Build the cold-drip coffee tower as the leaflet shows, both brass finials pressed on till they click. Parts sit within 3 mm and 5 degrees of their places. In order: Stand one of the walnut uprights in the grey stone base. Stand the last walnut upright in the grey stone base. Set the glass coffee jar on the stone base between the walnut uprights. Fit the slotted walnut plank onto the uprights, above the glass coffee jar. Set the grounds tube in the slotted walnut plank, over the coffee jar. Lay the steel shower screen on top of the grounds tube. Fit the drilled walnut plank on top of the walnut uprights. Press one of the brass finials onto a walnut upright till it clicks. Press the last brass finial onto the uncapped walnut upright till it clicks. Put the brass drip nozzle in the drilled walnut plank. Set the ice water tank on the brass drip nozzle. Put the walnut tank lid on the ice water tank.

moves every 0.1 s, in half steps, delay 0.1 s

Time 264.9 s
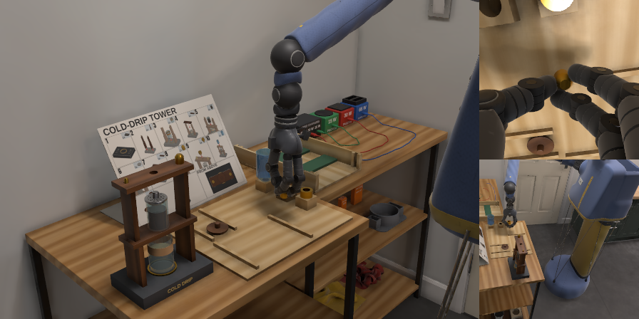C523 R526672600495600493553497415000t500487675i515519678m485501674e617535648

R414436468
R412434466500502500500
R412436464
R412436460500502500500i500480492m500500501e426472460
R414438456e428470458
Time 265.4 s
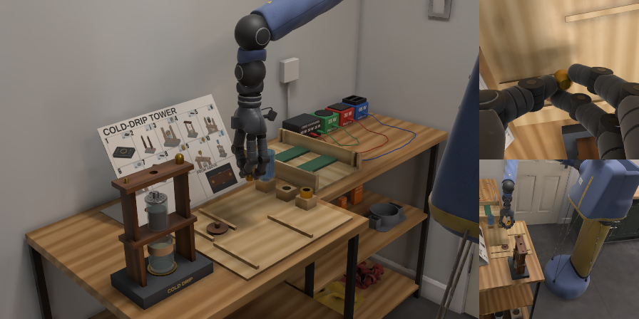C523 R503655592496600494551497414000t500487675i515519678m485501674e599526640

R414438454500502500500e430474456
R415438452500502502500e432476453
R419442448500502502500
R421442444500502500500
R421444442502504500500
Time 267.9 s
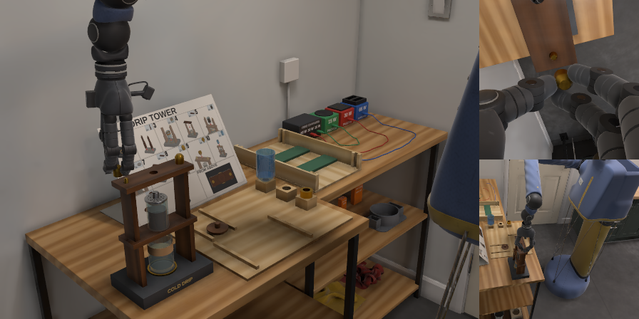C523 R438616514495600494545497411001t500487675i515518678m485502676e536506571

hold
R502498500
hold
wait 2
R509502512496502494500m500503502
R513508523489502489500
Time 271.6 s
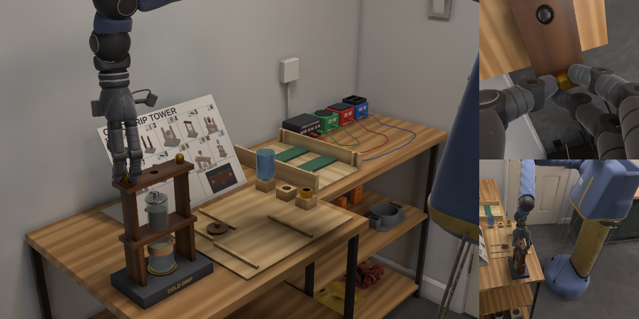C523 R441623519502599487544487411001t500487675i515519677m485502676e537512575

Rt500498500i500502500m500502500
Rt500497499i500502499m500504500
Rt500496499i500503499m500505500
Rt500487501i500512500m500521501
Rt500484501i500518500m500533501
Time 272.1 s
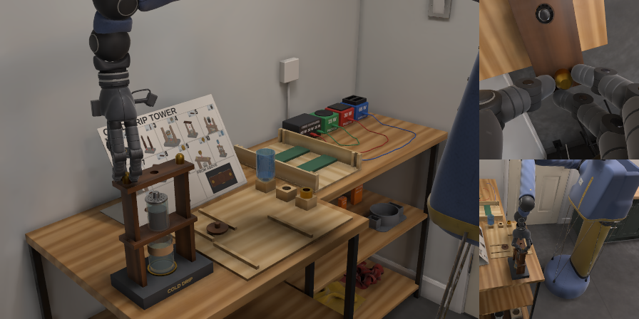C523 R441622519502599487544487411008t500484675i515523677m485505676e537511575

R502496500t500487501i500512500m500525501
R502484500t500489501i500503500m500512501
R502470500t500492502i500496501m500502501
R510458505t500497501
R523456515500502500500t500501500i500497500
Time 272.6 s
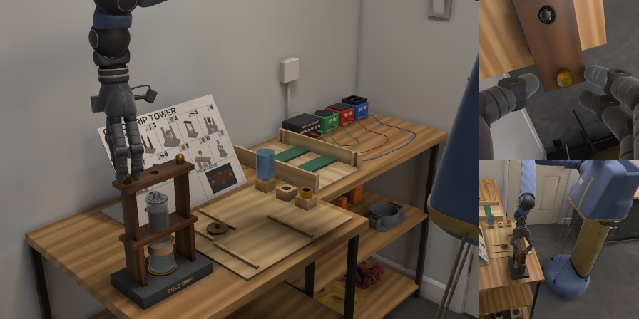C523 R441619519502599487544487411047t500465676i515536678m485533678e537510575

R548466538500504500500m500499500
R567480557502506502500e552466571
R580492570502506502500e564456579
R586498572502508500500e566470581
R586506570502508500500e566494585
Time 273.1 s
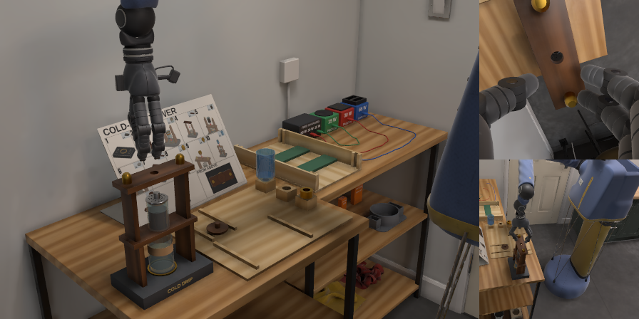C523 R454613531500599488540489409044t500466676i515533678m485533678e549500590

R584514570502508502500e568504585
R584518570502508502500e570508580
R582518570502508500500e570510575
R582520570502508500500e572512570
R579522566502508502500e574512566
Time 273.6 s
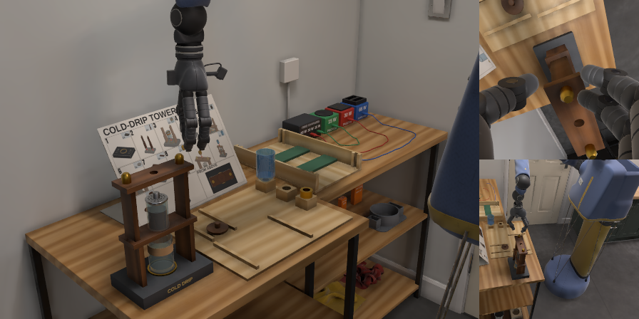C523 R476617551497599490533492406044t500466676i515533678m485532678e569499613

R582524568504510502500
R584526568504510502500
R582528568502510502500
R580530568502510502500e583516554
R580532568504510502500
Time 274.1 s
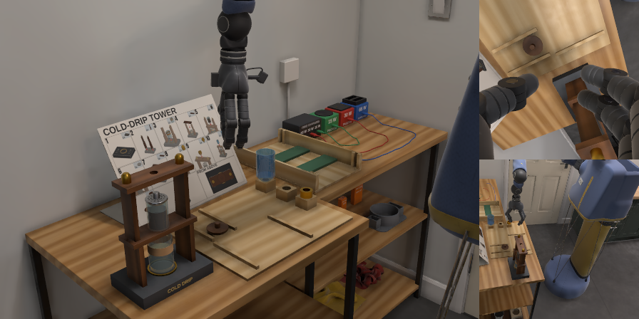C523 R497624570494600493525495403044t500466676i515533678m485532678e590503631

R577534564504508502500
R579536564502508502500e591546551
R577538564502510502500
R575542564502510502500
R575546564502508502500
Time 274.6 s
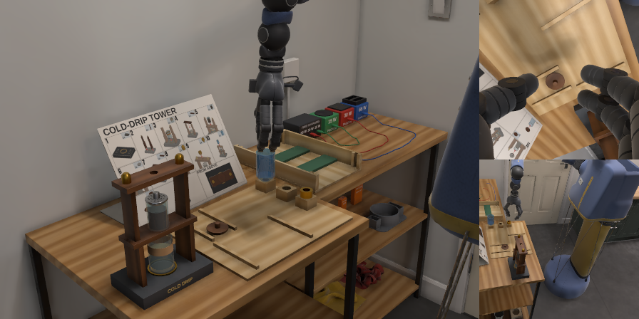C523 R518634589490599496517497401044t500466676i515533678m485532678e614511644

R573550562502508502500e588534530
R571552558504508502500e581532524
R569558557504508502500e581538522
R565566555502508502500e579548520
R556574547502508502500e567552517
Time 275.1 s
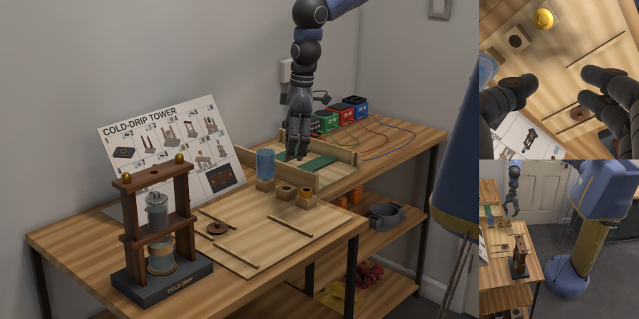C523 R537648607488599498509499400044t500466676i515533678m485532678e637520652

R546578536502506504500e553552511
R527568521502504502500e528544507
R512548507e510536503
R502522500502502500500e502516502
hold
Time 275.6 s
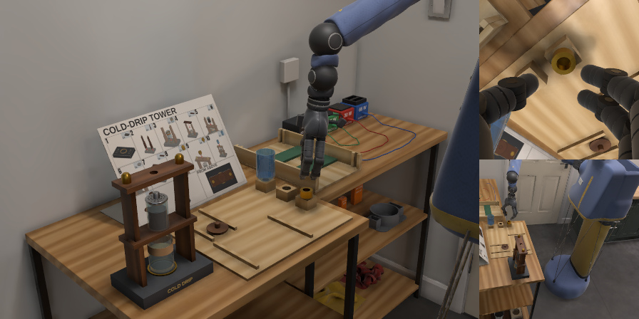C523 R547666616486599499504500400044t500466676i515533678m485532678e647531654

hold
hold
hold
hold
R498496496
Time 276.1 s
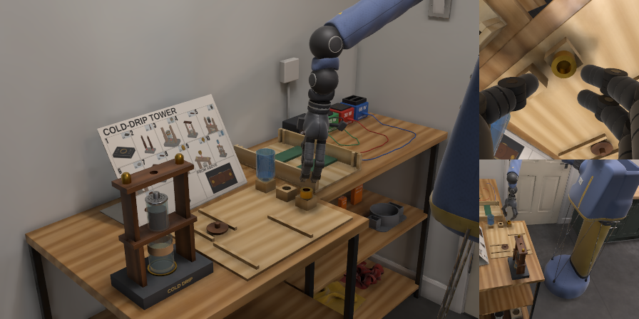C523 R547668616486599500504500400044t500466676i515533678m485532678e647532654

hold
hold
hold
R500514494
R500534492
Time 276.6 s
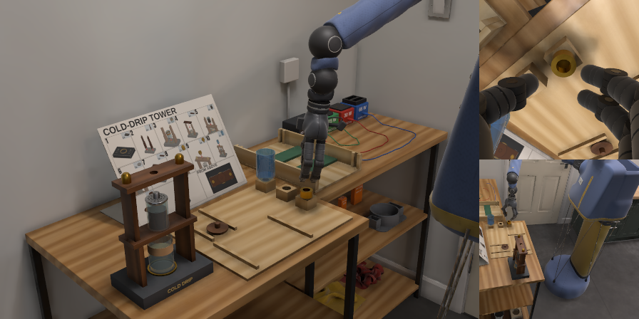C523 R547668615486599500504501400044t500466676i515533678m485532678e646532654

R500546494
R500546496
R500536496500500502500
R502524496e498514502
R502512496e500508502
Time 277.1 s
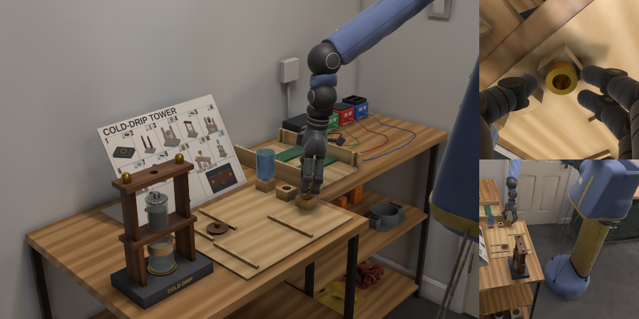C523 R547679615486599500504500400044t500466676i515533678m485532678e644539654

hold
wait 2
Rt500504500i500496500m500496500
Rt500505500i500495500m500495500
Rt500505500
R500496498t500505500i500495500m500495500
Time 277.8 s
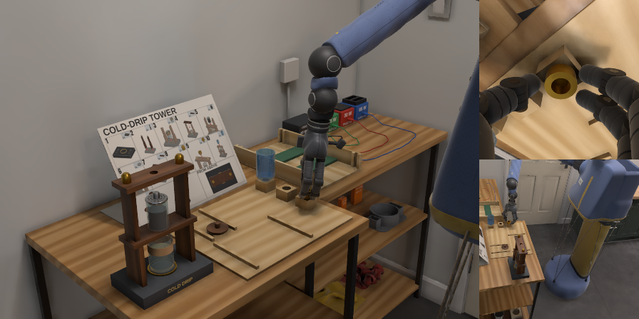C523 R547680614486599500504500400038t500469676i515530678m485530678e644539654

Rt500505500i500495500m500495500
Rt500505500i500495500m500495500
Rt500499500i500495500m500495500
Rt500501500i500499500m500499500
Rt500506498i500497499m500497499
Rt500513496i500494498m500494498
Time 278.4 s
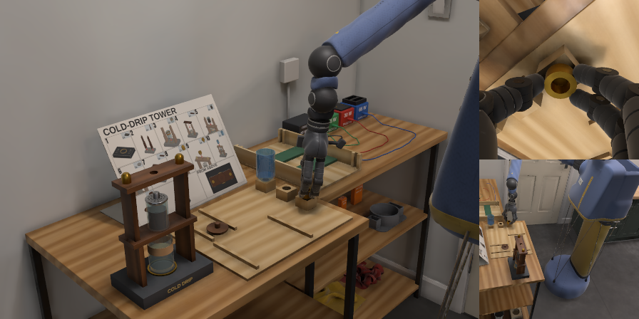C523 R547680615486599500504500400028t500473677i515524678m485523678e644539654

R500494498t500515495i500490497m500491497
R500478498
R500460496i500488496m500490496
R498446494t500511496i500490497m500491497
R493440490t500510497i500491497m500493498e504466500
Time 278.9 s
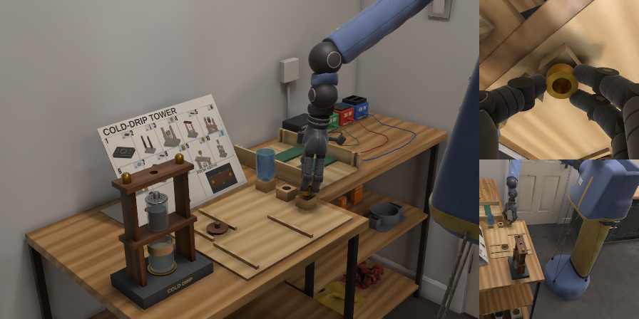C523 R547676615486599500504500400025t500476676i515524678m485523678e645537654

R479432479t500511497i500490497m500492498
R464426466t500513496i500489497m500491497
R451428452i500489496m500490497
R441422447t500513495e437458485
R439426441e433458483
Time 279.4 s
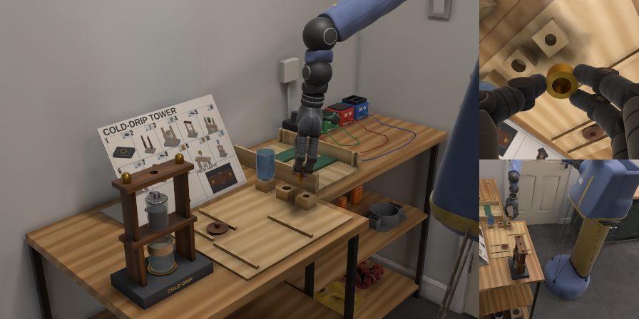C523 R540659608485599500504501400025t500476676i515524678m485523678e639528653

R437426439e431458480
R437430439e431462478
R435434437e429468476
R433434437e431466474
R433436435e428468470
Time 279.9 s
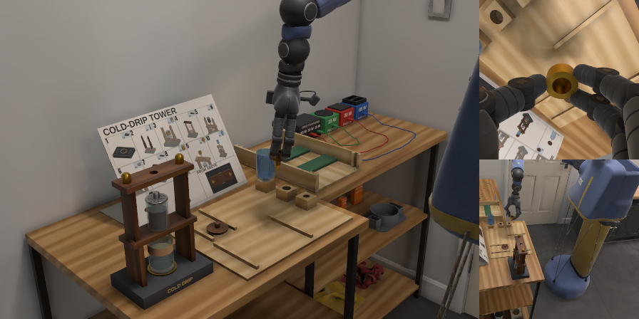C523 R524641593486599500504501400025t500476676i515524678m485523678e620516647

R431438435e428466466
R431438435e428466462
R432442433e430472462
R428442432e430470458
R428446432e430470454
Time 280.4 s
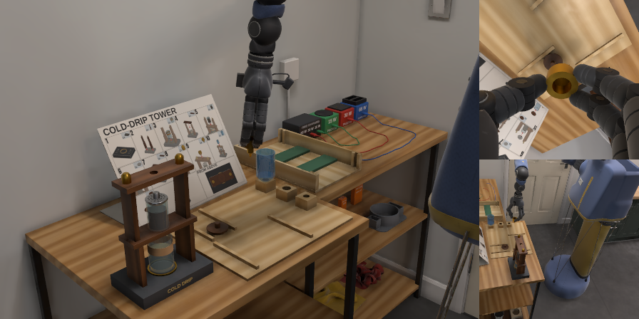C523 R505625576486599500504501400025t500476676i515524678m485523678e600506637

R428446432e431474451
R428446432e433476449
R426448430e433478447
R428454432e433482443
R424456430e433484439
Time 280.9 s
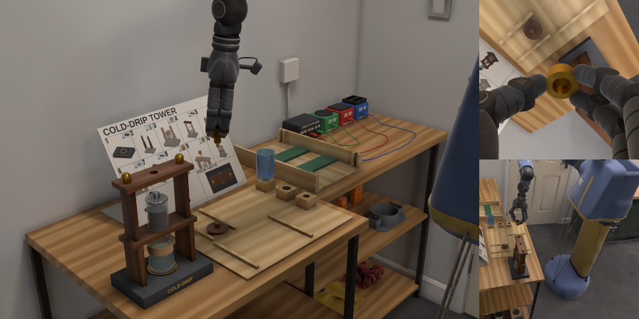C523 R486611558486599500504501400025t500476676i515524678m485523678e580498622

R424462428e433486435
R422466426e430490431
R422478424e430500429
R424494428500500502500e432508429
R437518439e443518441
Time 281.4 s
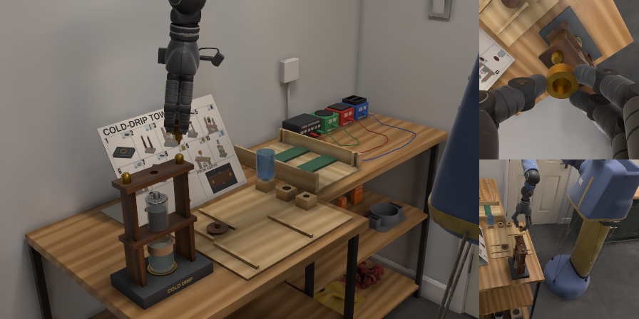C523 R466603540486599500504501400025t500476676i515524678m485523678e562494604

R454536456
R475544475
R491538490
R502524498
hold
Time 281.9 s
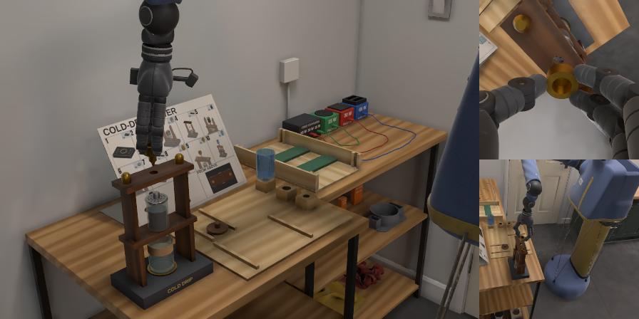C523 R455611530486599500504500400025t500476676i515524678m485523678e551500593

hold
hold
hold
hold
hold
R502498498
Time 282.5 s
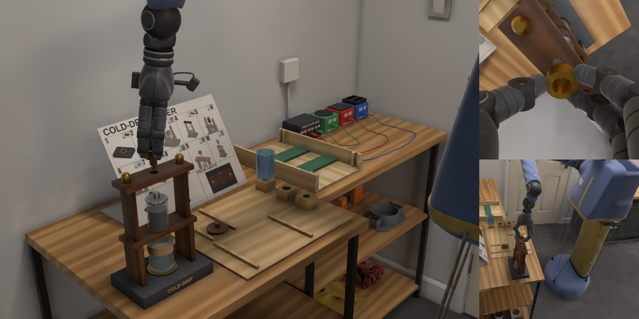C523 R455612530486599500504500400025t500476676i515524678m485523678e551501594

hold
R502498496
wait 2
R500502500
R498506504
R498508502
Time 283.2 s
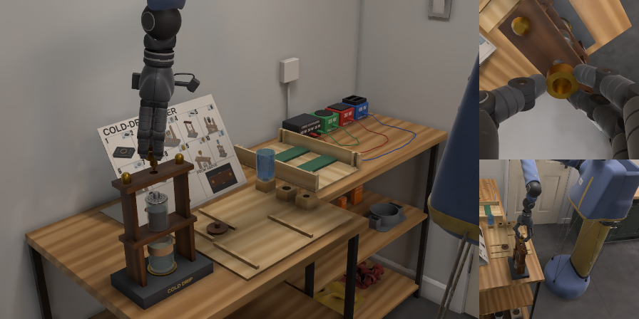C523 R455613530486599500504500400025t500476676i515524678m485523678e551501594

R500510500
R502516496
R502520496
R500522496
R500520498
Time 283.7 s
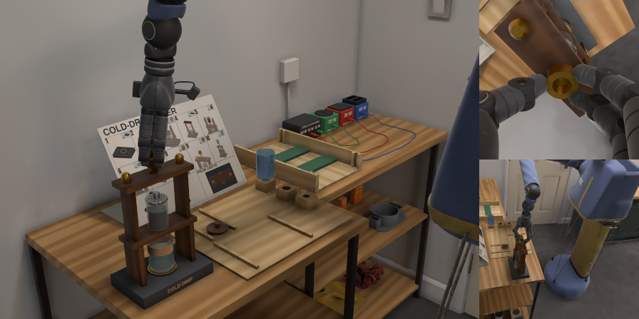C523 R455618531486599500504500400025t500476676i515524678m485523678e551504594

R500518498
R502514498
R502508496
hold
hold
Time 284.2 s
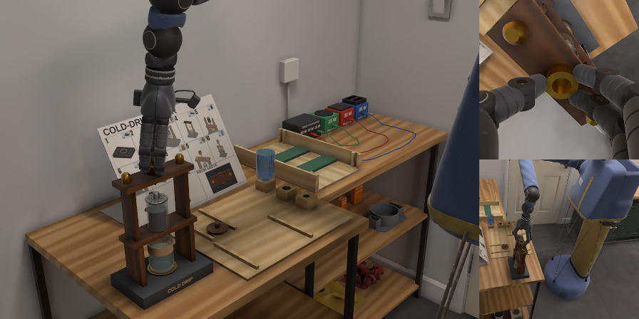C523 R455622531486599500504500400025t500476676i515524678m485523678e550507595

hold
Rt500506498i500494498m500495498
R500498498t500501500i500499500m500499500
Rt500499500i500502500m500502500
Rt500498500i500503500m500503500
Rt500497500i500504500m500504500
Rt500492500i500508500m500508500
Rt500484500i500515500m500516500
R502494496t500482500i500516500m500518500
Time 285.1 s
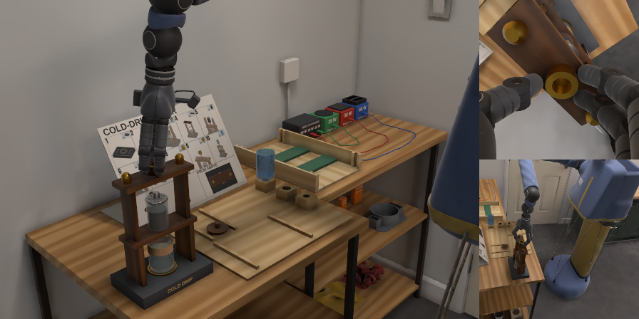C523 R455622531486599500504500400040t500468677i515531678m485530678e550507595

R502482496
R502468500t500494500
R507458510504494500500e510472501
R517456523506486502500e520460509
R532464546512478503500
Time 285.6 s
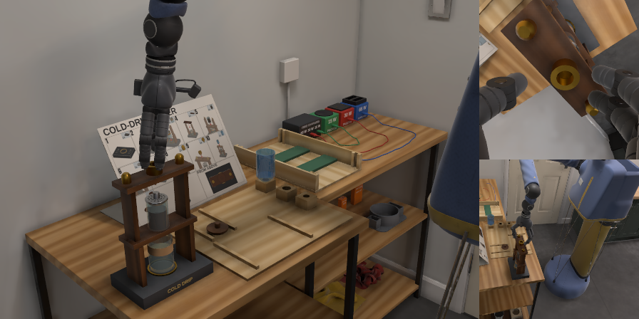C523 R456615532485599501507502400070t500453677i515545678m485545678e551503595

R544478568516474507500
R550488576518470509500
R548496574520470509500
R546500570522472509500e548472538
R543506562523474511500e546476534
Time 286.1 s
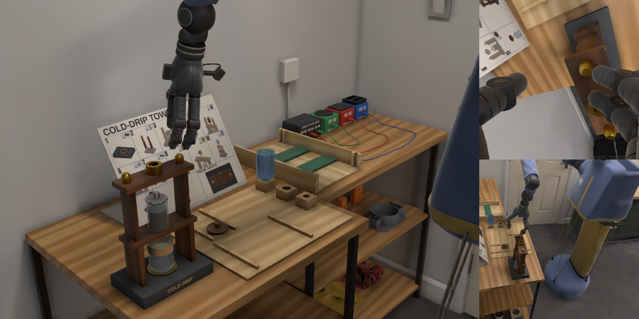C523 R467612551476596512531519407070t500453677i515545678m485546678e564493606

R539506556525474511500
R541508558527474511500
R539508558527474511500
R539510556527476511500
R539512556528476509500e533492522
